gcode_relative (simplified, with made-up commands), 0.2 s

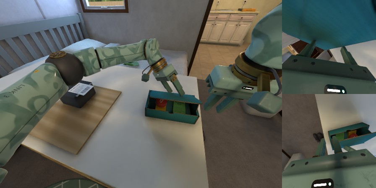R 481 -152 156, 13 8 -99, -4 100 7, 24. L 616 -55 83, -19 -63 -76, 71 45 -55, 82. Base. Head 14 42. Camera 240 -2 390, 71 20 -67, 25 -97 -2

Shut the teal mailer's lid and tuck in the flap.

T1 G91 G1 X-2.3 Y27.2 Z3.2 A1.6 B16.0 C2.0 S0.0
T2 G91 G1 X0.0 Y0.0 Z0.0 A0.0 B0.0 C0.0 S81.8
